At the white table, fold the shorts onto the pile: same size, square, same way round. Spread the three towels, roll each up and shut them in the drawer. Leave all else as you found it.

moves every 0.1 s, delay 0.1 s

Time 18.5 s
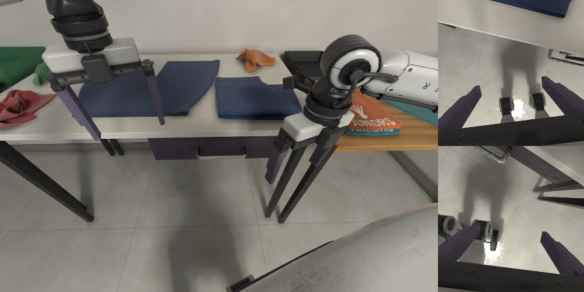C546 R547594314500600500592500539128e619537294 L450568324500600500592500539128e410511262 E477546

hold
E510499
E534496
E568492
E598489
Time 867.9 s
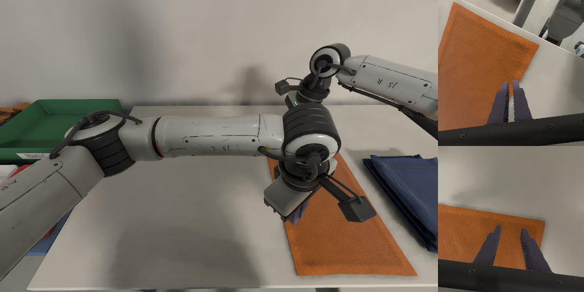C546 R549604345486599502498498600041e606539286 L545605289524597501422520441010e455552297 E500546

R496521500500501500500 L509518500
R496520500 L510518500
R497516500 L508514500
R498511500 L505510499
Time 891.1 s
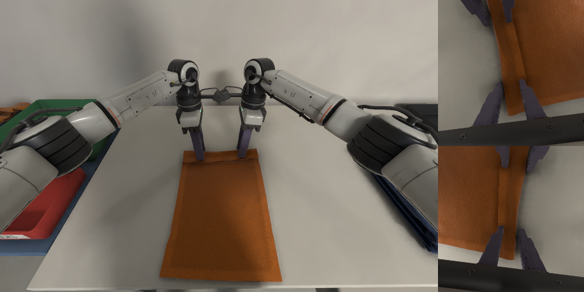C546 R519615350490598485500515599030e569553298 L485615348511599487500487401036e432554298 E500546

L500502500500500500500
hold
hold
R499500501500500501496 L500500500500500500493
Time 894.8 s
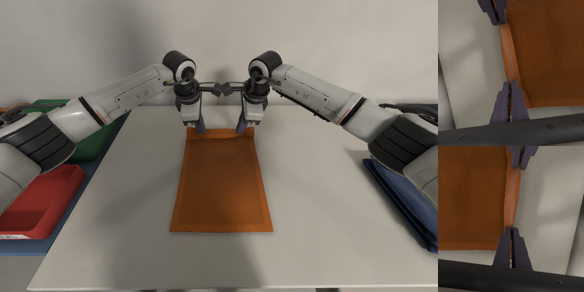C546 R519608372488595528499472596004e577551297 L485607370512595528500528404004e426551297 E500546

R500499514503500500500 L500499513503500500500
R500500509503500500500 L500500510503500500500
R500499503504500500500 L500499503504500500500
R500498498504500500500 L500498497504500500500
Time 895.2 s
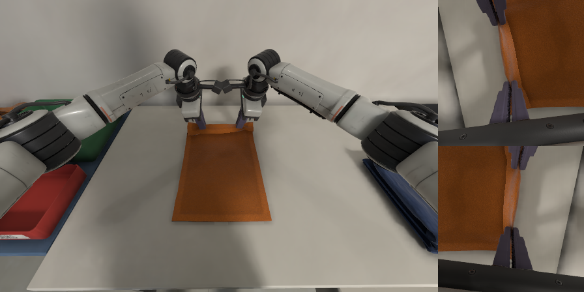C546 R519607378488594533499467594004e575551297 L485607376512594533500533406004e428551297 E500546

R500498494505500500500 L500498494505500500500
R500498492505500500500 L500498493506500500500
R500499491506500500500 L500499491506500500500
R500500491506500500500 L500500491505500500500
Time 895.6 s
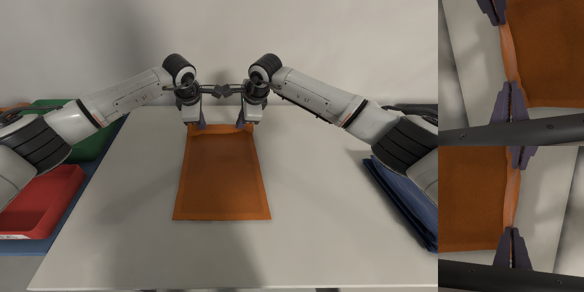C546 R519606376488591539500461592004e580552296 L485606374512591539500540408004e423552296 E500546

R500501493504500500500 L500500493504500500500
R500500495503500500500 L500500495503500500500
hold
R500500499
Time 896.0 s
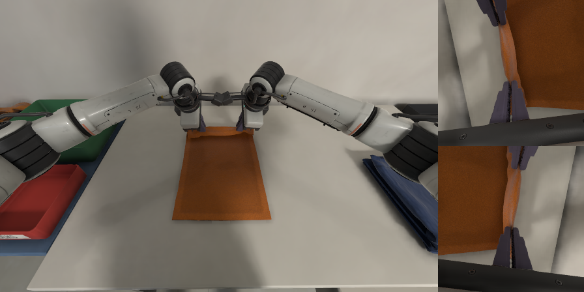C546 R519606373488589545500455589004e585554295 L485606371512589545500545411004e418554295 E500546

hold
hold
L500500500501500500500
R500500500501500500500
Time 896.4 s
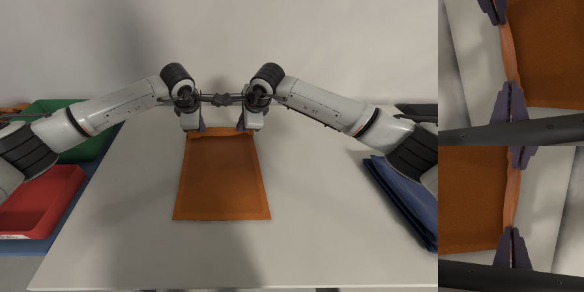C546 R519606372488588545500455589004e585554294 L485606371512589545500545411004e418554295 E500546

R500500500503500501500 L500500499503500500500
R500500499506499501500 L500500499506501499500
R500500497509499501500 L500500497509501499500
R499501496511499502500 L500500496510501498500
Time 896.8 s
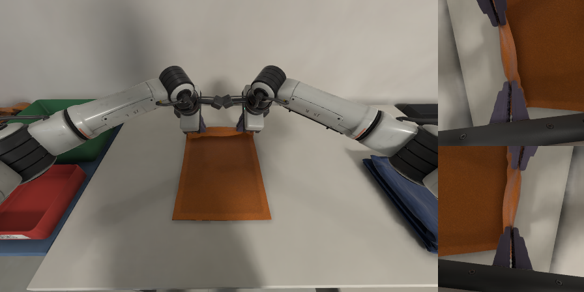C546 R519606372487586549500451587004e587555293 L485606370512586549500549413004e416555294 E500546

R500501496512499502500 L500500496511501498500
R500502495512499501500e515507491 L500501496511501499500
R500503494512499500500 L500502495511501499500
R500505493511500500500 L500504494510500500500
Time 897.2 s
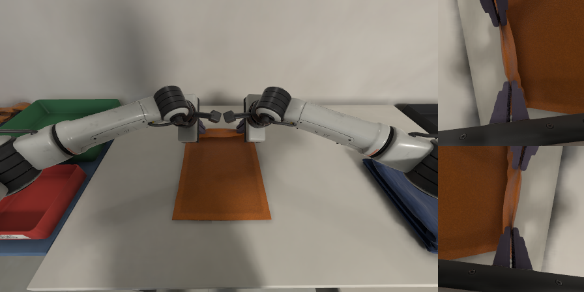C546 R519607370484575564500435576004e595560289 L485606368515576563500564423004e409560289 E500546

R500505493510500500500 L500504494508500500500e494506495
R500505493509500500500 L500503494507500500500e495504496
R500504493508500500500 L500502493505500500500
R500502493506500500500e504513492 L500502493504500500500
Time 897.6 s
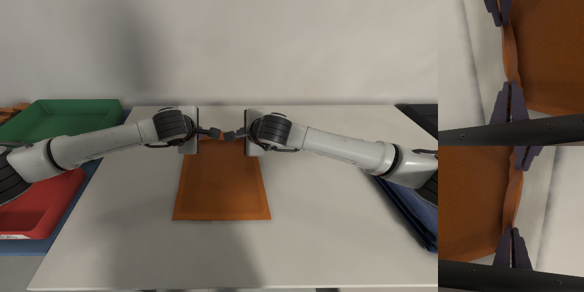C546 R519609367484565574500425566004e598564285 L485608366515568571500572431004e406562287 E500546

R499502494504500500500e501514493 L500502494503500500500
R500501496503500500500e501512494 L500502495502500500500
hold
R500500500501500500500
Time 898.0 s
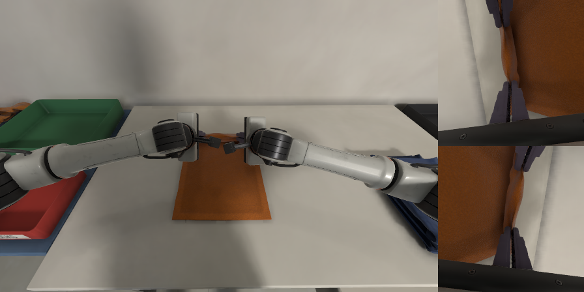C546 R519609364484561577500422562004e599569283 L485608363515566573500574433004e405564286 E500546

hold
R500500500 L500499500501500500500
hold
L500500500
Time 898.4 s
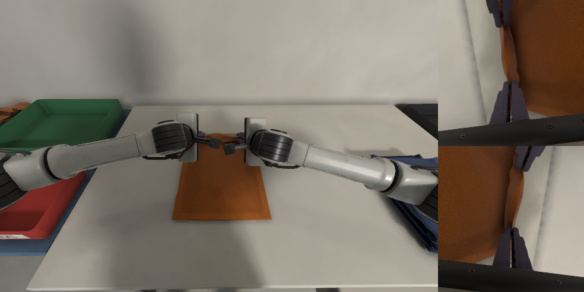C546 R519609364484561578500421562004e599569283 L485608363515566574500575433004e405564286 E500546

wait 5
R500501499 L500501499
R500502497501499501500 L500503497500501499500
R500504495 L500504495
R500504494500499501500e502508494 L500504494500501499500
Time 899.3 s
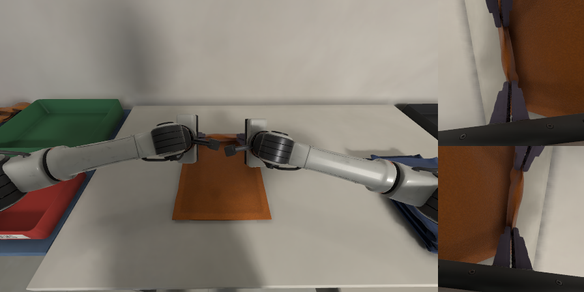C546 R519610364483560578500421561004e600569282 L485609362516566573500574433004e404564286 E500546

R500504494499500500500e500510494 L500504494
R500503494499500500500e499508495 L500504493e499507496
R500503494498500500500e500504497 L500503493e500510495
R500503494497500500500 L499503494499500500500e500510495
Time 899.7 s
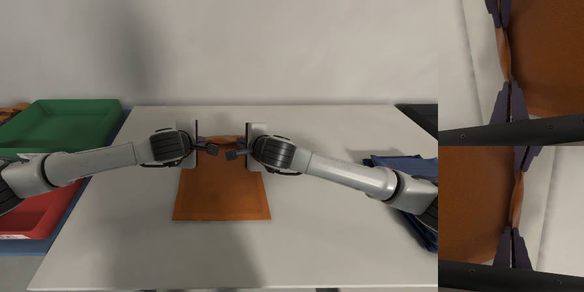C546 R519612361482562577500422563004e600573280 L486611359517566573500574433004e403566284 E500546

R500502495 L499503495
R500500496499500500500 L500502496
R500500498499500500500
R500500500
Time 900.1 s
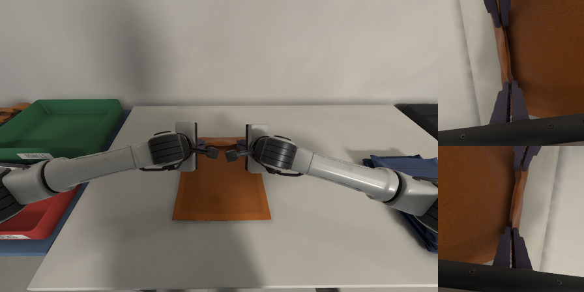C546 R519613359482564575500424565004e600573279 L485612357517567572500573432004e403569283 E500546

hold
L500500500
L500500500500500500500
R500501500497500500500 L500501500498500500500
R500501500494500499510 L500502501496500500510
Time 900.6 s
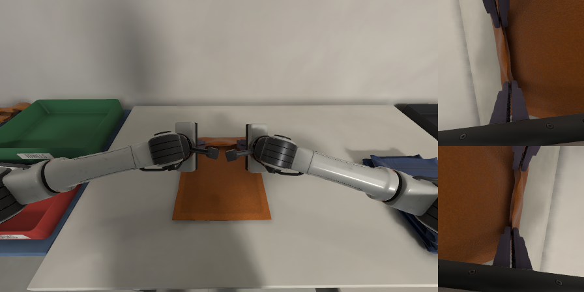C546 R519613359482566573500425567004e600573280 L485612357517568571500572431004e403569283 E500546

hold
R500500500498500500500
hold
hold
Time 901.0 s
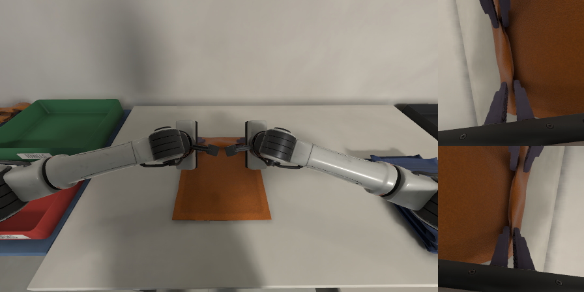C546 R519613359482569571500428570014e599572281 L485613357517570570500571429014e404568283 E500546

hold
R500500500500500500506 L500500500500500500506
L500499500
R500500501500500500503 L500499501500500501503
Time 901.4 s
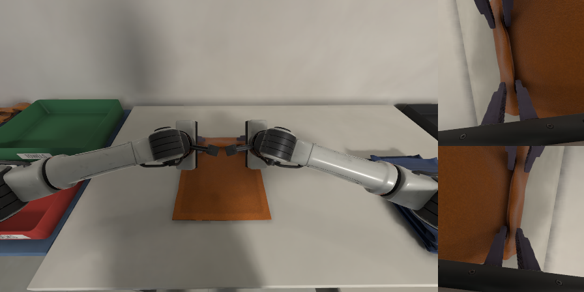C546 R519613359482569571500428570020e599571281 L485613357517570570500571429020e404568283 E500546

R500499502 L500498502
R500498502 L500498502
R500498502 L500497502
R500498502 L500498502
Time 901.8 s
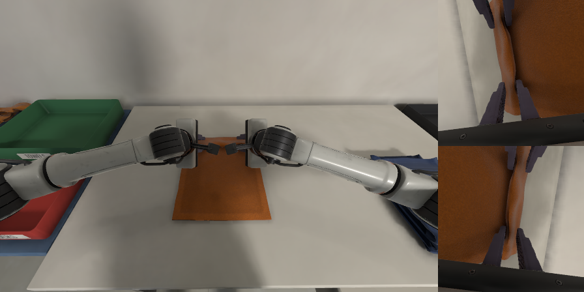C546 R519612360482569571500428570023e599571281 L485612358517570570500571429023e404568284 E500546

R500498501 L500499501
L500499500
hold
hold
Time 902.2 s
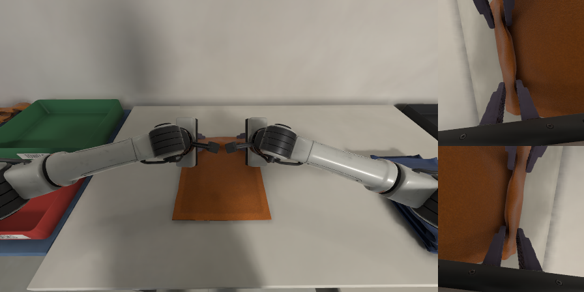C546 R519611360482569571500428570023e599571282 L485611358517570570500571429023e404568284 E500546

hold
R500498496498500500500 L500498496498500499500
R500495493495499500500 L500495492496500499500
R500490495492500500500 L500491495493499499500
R501488500489500500504 L500489500489499500504
